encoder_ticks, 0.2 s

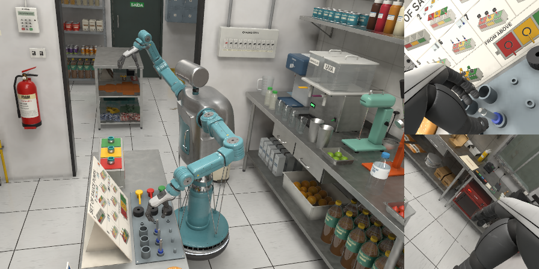R joints 148 70 -81 94 -84 110 -154, 403 -409 486, 0 0 -100, 100 0 0, 96, tips 15 -12 123, 21 106 124, 4 106 125. L joints 82 95 -87 84 100 -40 -11, 448 613 94, 0 0 -100, -100 -7 0, 34, tips 15 -23 124, 24 -72 126, 6 -71 125. Torso joints 262. Base. Camera 731 1739 1039, -34 -84 -42, -94 34 8
3737,2839,1130,3122,1094,3303,300,96,15,-12,123,21,106,124,4,106,125,2984,3127,1062,3008,3182,1592,1926,34,15,-23,124,24,-72,126,6,-71,125,262,0,0,2048

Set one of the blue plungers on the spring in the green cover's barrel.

3737,2838,1130,3122,1094,3303,300,96,15,-12,123,21,106,124,4,106,125,2975,3121,1052,3003,3187,1611,1922,30,15,-26,124,24,-67,126,6,-69,126,262,0,0,2048
